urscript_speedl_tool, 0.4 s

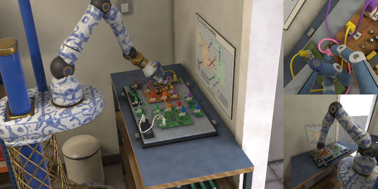R 66 980 1888, 72 69 1, -65 68 -33, 17, tips 0 28 102, 12 2 149, -9 -1 147. Base. Camera 1053, -3 49 87, 100 6 0

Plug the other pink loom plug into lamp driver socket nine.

speedl(in_tool([0.016, 0.016, -0.009, 0.00, 0.00, 0.00]), a=5)
rq_move(252)
set_thumb([0.000, 0.000, 0.000])
set_index([0.000, 0.000, 0.000])
set_middle([0.000, 0.000, 0.000])
set_base([0.000, 0.000, 0.000])
